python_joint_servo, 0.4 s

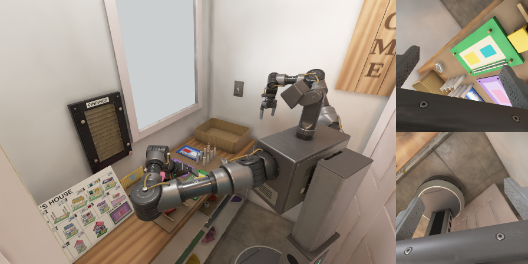R joints 132 34 -135 85 -75 35 131, 564 -386 342, 0 0 -100, 0 -100 0, 110. L joints 66 83 -62 119 -69 29 99, 386 376 219, 4 -62 -78, 55 67 -50, 110. Torso joints 761. Base. Camera -326 703 924, 77 -43 -48, -49 -87 -1
right.servo_j([2.298, 0.601, -2.361, 1.479, -1.305, 0.607, 2.294])
right.gripper.move(0.110)
left.servo_j([1.153, 1.448, -1.078, 2.075, -1.202, 0.499, 1.729])
left.gripper.move(0.110)
torso.move(0.761)
base.move(0.000, 0.000, 0.000)

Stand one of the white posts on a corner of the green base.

right.servo_j([2.297, 0.600, -2.362, 1.477, -1.305, 0.608, 2.292])
left.servo_j([1.495, 1.275, -1.430, 2.061, -1.220, 0.462, 1.644])
